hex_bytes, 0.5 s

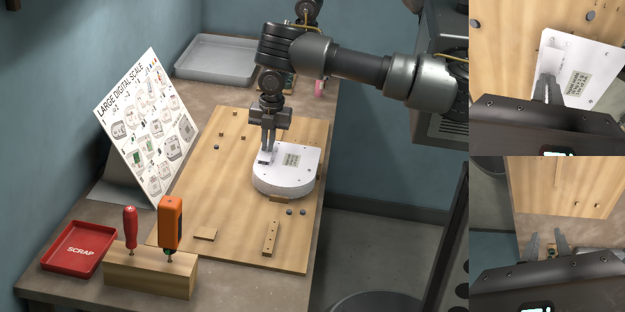R 238 736 1700, -1 99 14, -99 0 -12, 30. L 135 852 1411, 0 100 0, 97 0 -24, 7. Base. Camera 936, 3 53 85, 100 -5 0

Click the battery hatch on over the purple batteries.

800800800800800800BA27F87FD88F800800800FFF800800800
